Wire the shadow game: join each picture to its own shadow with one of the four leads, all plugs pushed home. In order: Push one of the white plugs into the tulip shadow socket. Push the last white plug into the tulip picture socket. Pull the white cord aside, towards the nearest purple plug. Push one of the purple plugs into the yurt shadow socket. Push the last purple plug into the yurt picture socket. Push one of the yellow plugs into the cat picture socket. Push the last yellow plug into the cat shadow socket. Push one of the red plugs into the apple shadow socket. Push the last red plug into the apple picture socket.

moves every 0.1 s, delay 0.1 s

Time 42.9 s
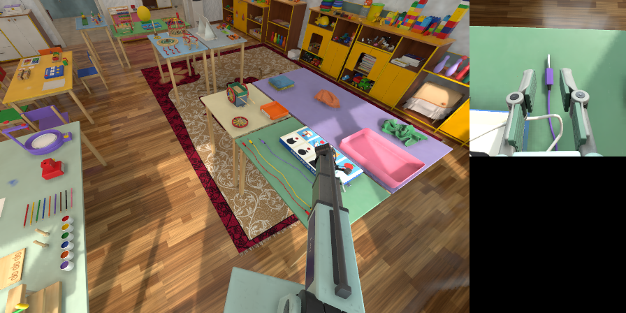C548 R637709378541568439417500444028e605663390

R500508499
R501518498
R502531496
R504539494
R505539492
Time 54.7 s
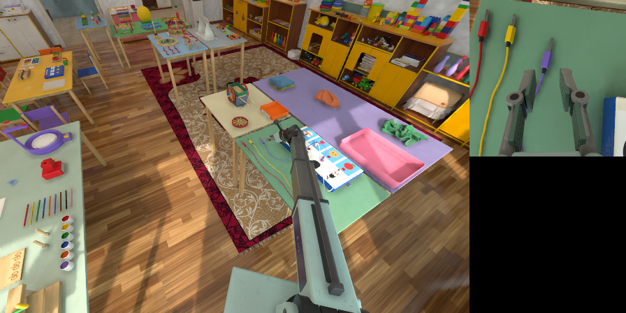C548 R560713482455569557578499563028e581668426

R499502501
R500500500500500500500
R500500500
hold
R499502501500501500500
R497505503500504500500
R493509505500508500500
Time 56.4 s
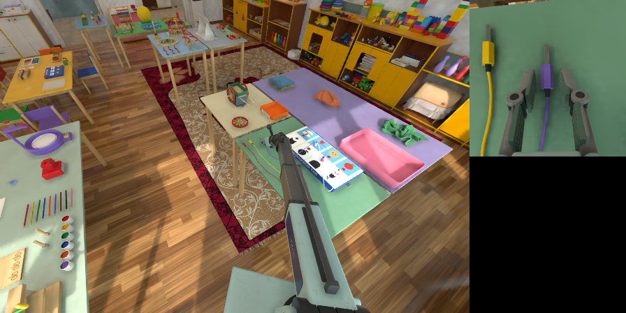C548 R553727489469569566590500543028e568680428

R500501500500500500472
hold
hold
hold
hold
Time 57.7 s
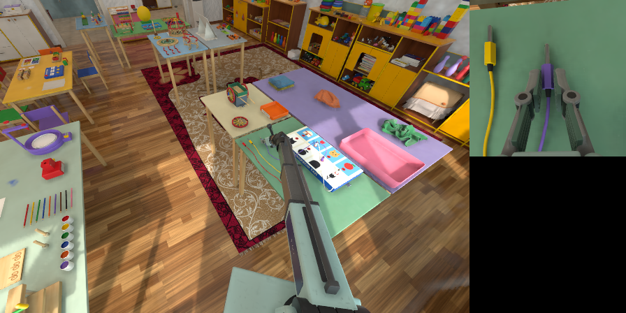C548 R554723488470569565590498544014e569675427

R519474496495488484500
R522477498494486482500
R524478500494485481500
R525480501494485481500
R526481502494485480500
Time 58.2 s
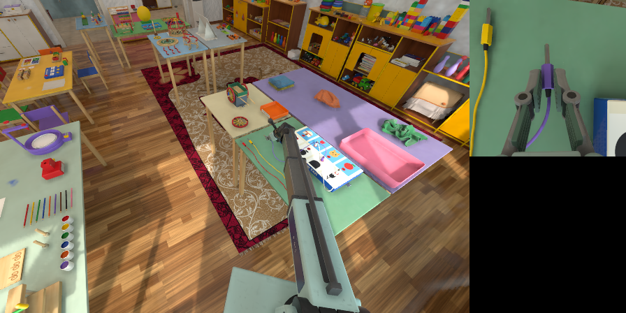C548 R562713486476580555578483560014e573661432

R526482502493485480500
R527482503493485480500
R527483503493485480500
R528484504494485480500
R528484504494485480500
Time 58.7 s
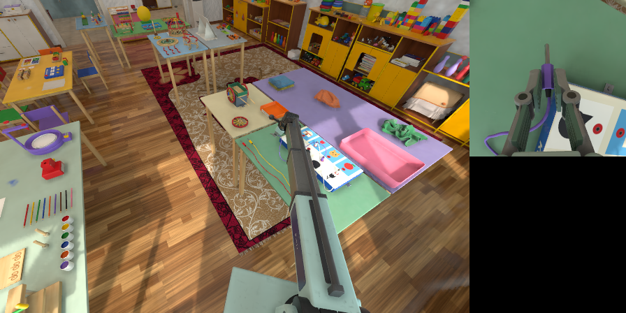C548 R573706488489589543557470577014e576650439

R529485504494485481500
R529485504494485481500
R529486505494485480500
R529487505494485480500
R530487505493485480500
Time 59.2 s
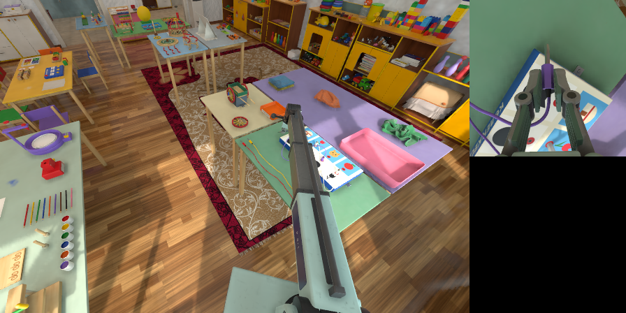C548 R585700489506593535530465589014e578643445

R531487506493485480500
R531488506494485480500
R531490506494485480500
R531491506494485480500
R531492506494485480500
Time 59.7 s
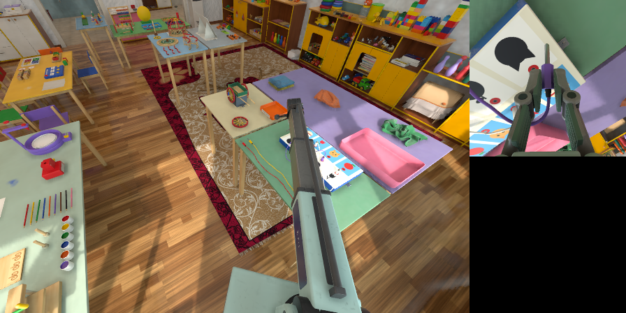C548 R597695491525592530500469595014e579640450

R531493507494485480500
R531496507494485481500
R532499507494485480500
R531504507494485480500
R529508507494485480500
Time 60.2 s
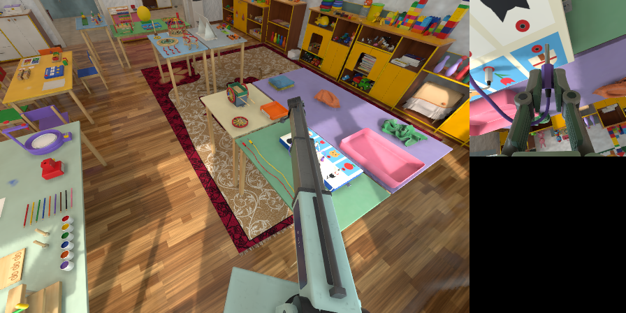C548 R610693494544585530472481594014e582643453

R525514506494486481500
R520519505494487483500
R514524503496490486500
R509526502497493490500
R504522501
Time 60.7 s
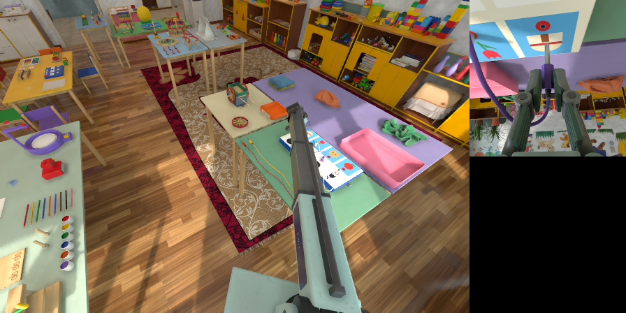C548 R619700496558575533453498588014e582655453

R501516501499498498500
R500509500500499499500
hold
hold
hold
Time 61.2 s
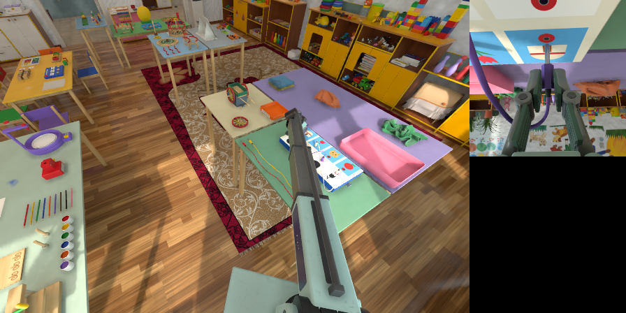C548 R620705496559573534451500587014e582659453

hold
R500502500
R500505500
R500508500
R500510500
R500512500
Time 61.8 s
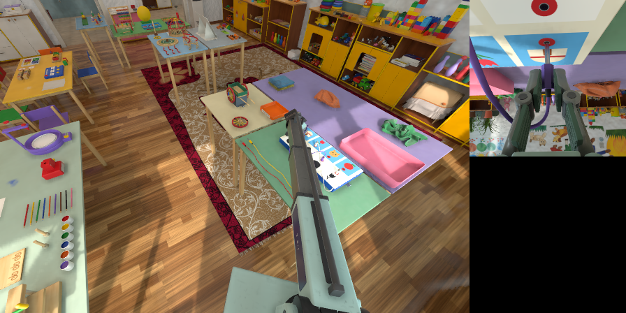C548 R620707496559573534451500587014e582661453

R500514500
R500515500
R500515500
R500517500
R500518500
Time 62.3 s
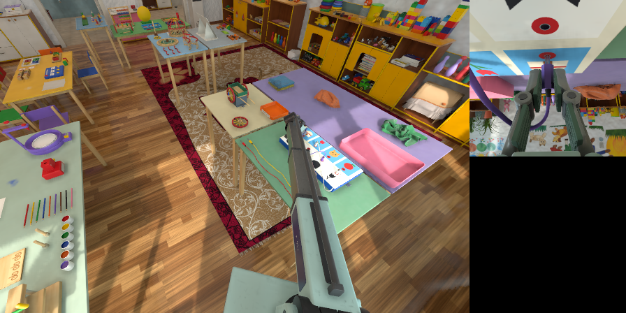C548 R620712497560572534451500587014e582666453

R501521501
R501524501
R501520501
hold
hold
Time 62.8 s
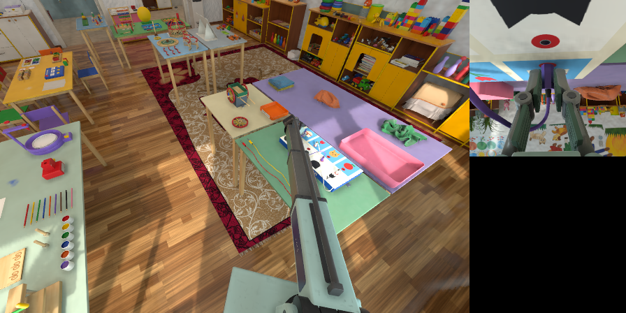C548 R620715497561571535451500587014e582669454

R500508500
R500502500498500503514
R500501500
hold
hold
R500497500500500500500
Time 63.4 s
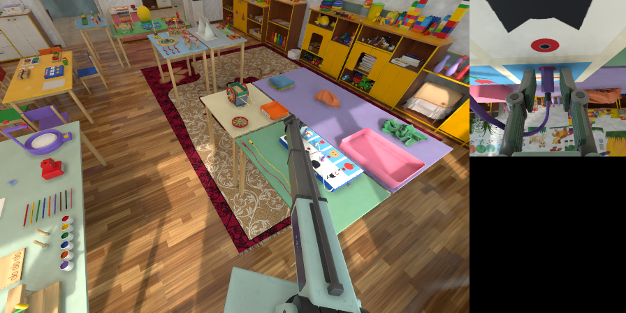C548 R620715496559573534450500587028e582668453

R499496500
R496489498
R492478495
R487467492499499500500
R484455490496497501500
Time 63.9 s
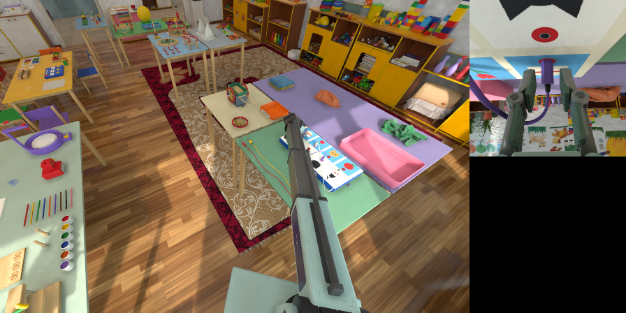C548 R618711496559573534450500587028e580663452

R483449488493495502500
R484452482488492503500
R485460475485489504500
R487473465482487505500
R489484457481486506500
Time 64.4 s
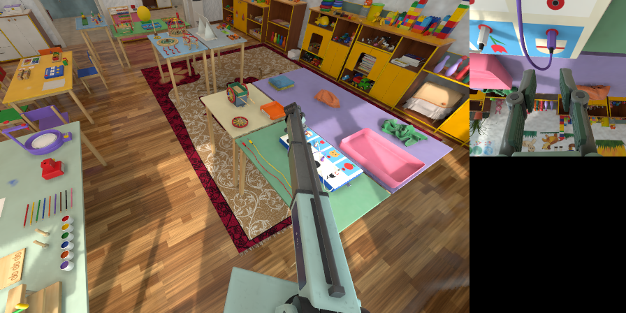C548 R612692488553579529442510581028e578643447

R491493451480485506500
R492499447480485506500
R493503445480485505500
R493504445480486505500
R493505445479486505500
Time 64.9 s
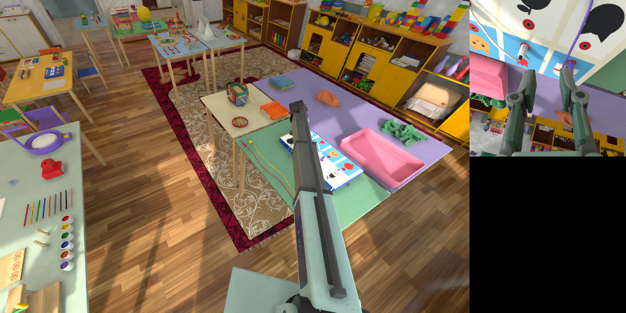C548 R608690468542589515425525562028e580637433

R493506445479486505500
R493507445479485506500
R494507445480485506500
R494508445480485506500
R495508445480486505500
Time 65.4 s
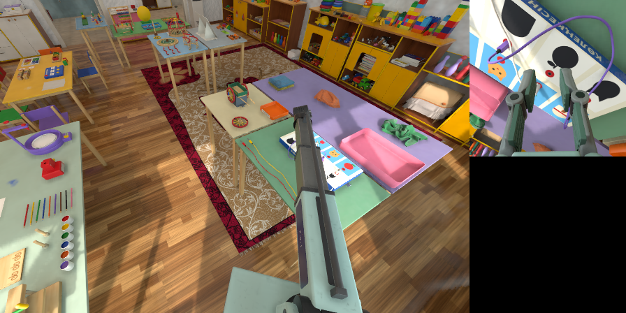C548 R605693445534594497413533536028e581637422

R494509446480486505500
R494509446479486505500
R494510446479486506500
R495510446479486506500
R495510446480485506500
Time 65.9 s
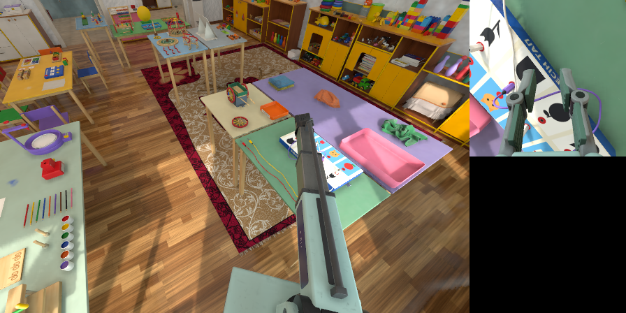C548 R603697423530593476406532508028e581641411

R495511446480485505500
R495512446480485505500
R496512446480486505500
R496513446480486505500
R496514447479486505500
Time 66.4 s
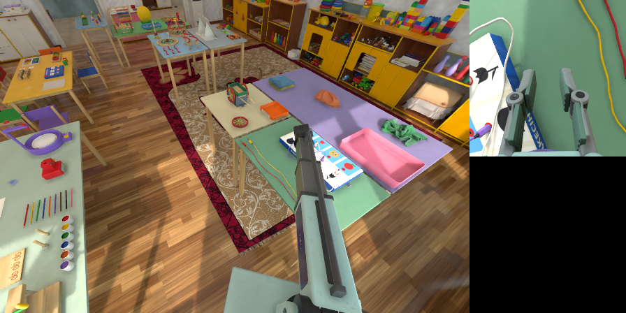C548 R601701401530585457405523480028e579649400

R496515448479485505500
R497517449480485506500
R498520451481487505500
R499521455483488505500
R500520465487491503500
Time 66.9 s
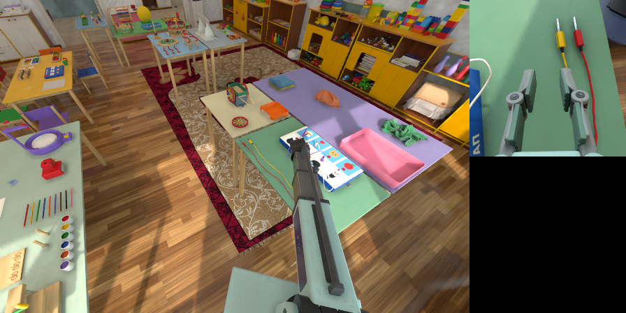C548 R600708380534573441410507456028e575661388

R500516476492494502500
R501511486496497501500
hold
hold
hold
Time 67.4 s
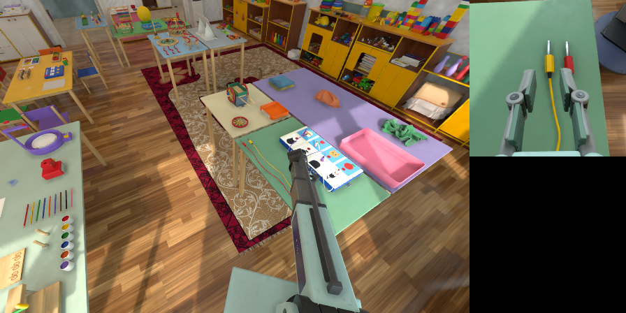C548 R600714372537568437414500450028e574667384

hold
R501506497500500500497
R504512492500500500494
R507521487
R509527483
R508528483
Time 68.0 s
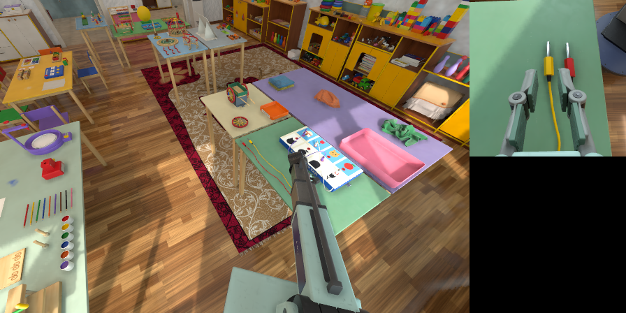C548 R601718369537568437413500450022e576672381

R507525486
R505518490
R504512494
hold
hold
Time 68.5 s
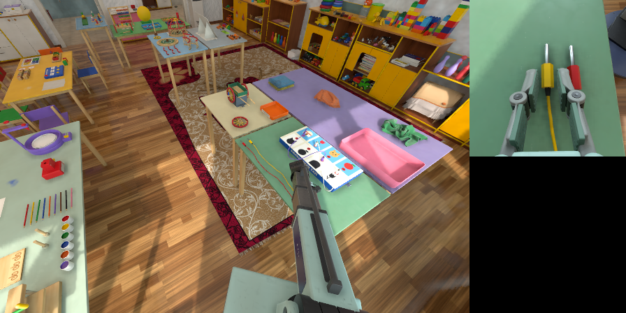C548 R604726364537568437414500450022e578678377

R500501500
R500500500500500500478
hold
R500500500
hold
hold
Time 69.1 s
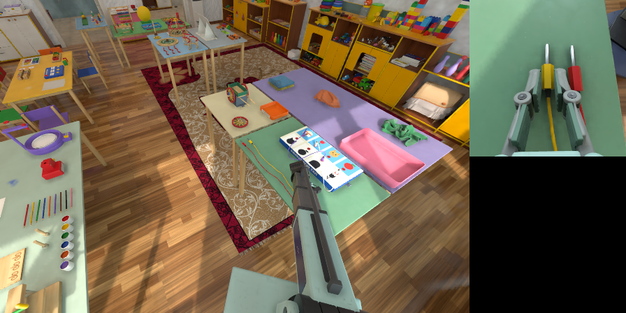C548 R604727364537568437414500450014e578678377

hold
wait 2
R499495502
R497489505501500501500
R495476510503500502500
R494465516507501503500
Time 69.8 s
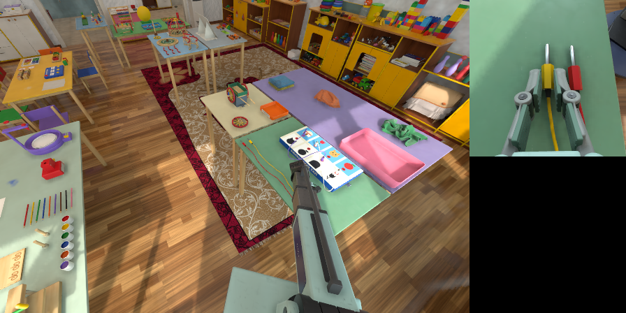C548 R603725365537569437414500450014e577675378

R495454523512501505500
R498447529516502508500
R502445535519502509500
R507446539521502510500
R512449542522502510500
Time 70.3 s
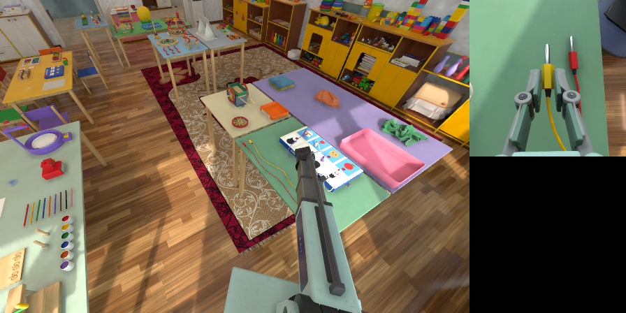C548 R603705376528583451412502452014e581650380

R517452544522502510500
R522456546522502510500
R525459548522502510500
R529464550523502510500
R533468551523502510500
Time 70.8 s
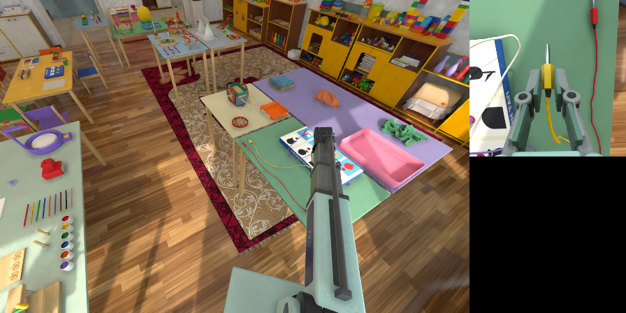C548 R610687394514597479411503455014e596628383

R536473552523502511500
R539477552523502511500
R541483552523502510500
R543488552523503510500
R544496552523503510500
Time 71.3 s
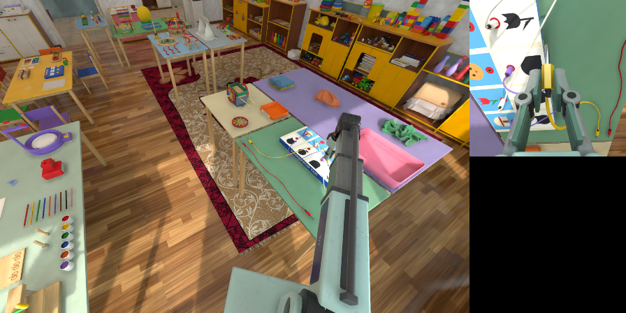C548 R625677415499599511409504459014e617620387

R545503551523503510500
R544513549523502510500
R542522546522502510500
R538533541522502510500
R533542534522503510500
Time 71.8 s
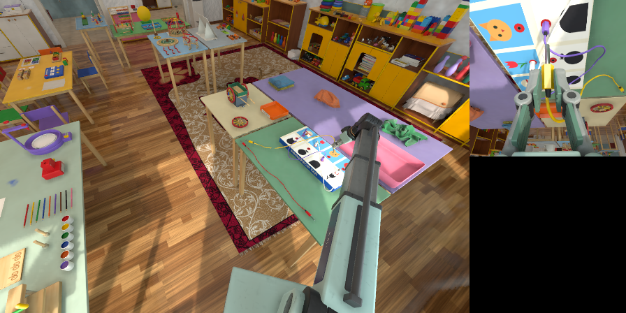C548 R643680436486590541407502463014e640630392

R526549526520503509500
R518551518518502508500
R511547511513501506500
R505540505508501504500
R502529502
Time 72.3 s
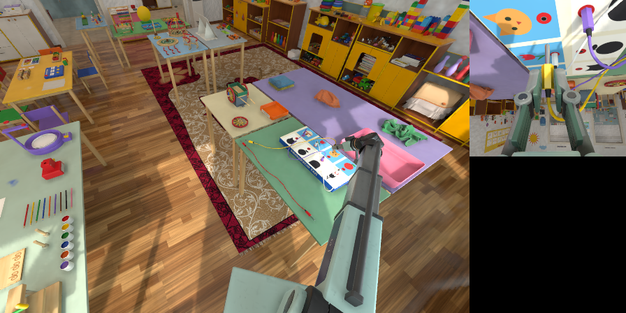C548 R652699445478575562406500466014e651654389

R501519500
R500510500
hold
hold
hold
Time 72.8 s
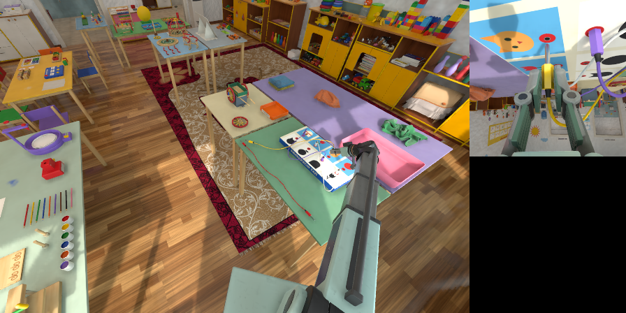C548 R652705445477573564406500467014e651658389

R500503500
R500506499
R500509499
R500510499
R500512500
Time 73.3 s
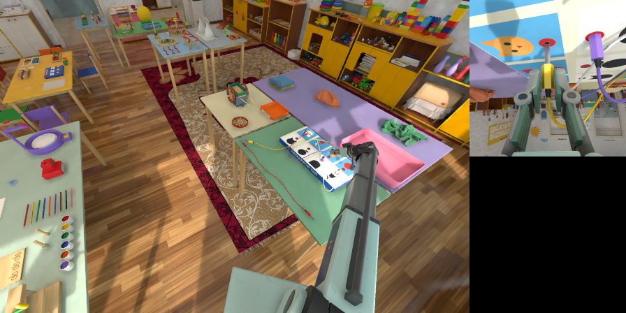C548 R652708445477573564406500467014e651660389

R500513500
R499513500
R499513500
R500514500
R500515500
